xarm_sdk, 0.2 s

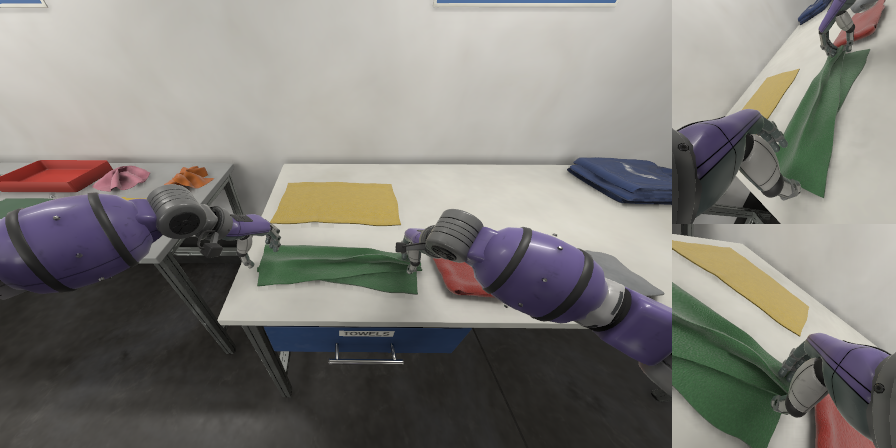R 561 -187 837, 0 0 -100, 100 -6 0, 30, tips 15 25 124, 21 70 125, 4 70 125, -13 70 122. L 551 180 878, 5 1 -100, -76 65 -3, 54, tips 15 -13 125, 21 -81 125, 4 -82 125, -12 -83 122. Base. Head 0 40. Camera 182 0 1288, 76 0 -65, 0 -100 0
right.set_servo_cartesian([560.8, -186.9, 837.4, 179.8, -0.1, 86.8])
right.set_gripper_position(264)
right.move_thumb(14.6, 24.6, 124.2)
right.move_index(20.8, 69.5, 125.3)
right.move_middle(4.2, 69.5, 125.3)
right.move_ring(-12.6, 69.9, 122.0)
left.set_servo_cartesian([551.3, 179.9, 878.0, -178.1, 2.3, -130.4])
left.set_gripper_position(475)
left.move_thumb(15.0, -13.0, 124.6)
left.move_index(21.0, -80.9, 125.3)
left.move_middle(4.1, -82.2, 125.4)
left.move_ring(-12.4, -82.6, 121.7)
base.move(0.0, 0.0, 0.0)
head.move(0.1, 40.2)

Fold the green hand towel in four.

right.set_servo_cartesian([557.1, -186.9, 837.1, 179.9, -0.1, 86.8])
right.set_gripper_position(346)
right.move_thumb(14.6, 20.4, 124.2)
right.move_index(20.8, 73.7, 125.3)
right.move_middle(4.2, 73.7, 125.3)
right.move_ring(-12.6, 74.1, 122.0)
left.set_servo_cartesian([547.5, 176.5, 874.6, -177.8, 2.5, -138.1])
left.set_gripper_position(465)
left.move_thumb(15.0, -12.8, 123.6)
left.move_index(21.0, -81.1, 125.6)
left.move_middle(4.1, -80.7, 125.4)
left.move_ring(-12.4, -81.1, 121.7)
base.move(0.0, -0.1, 0.0)
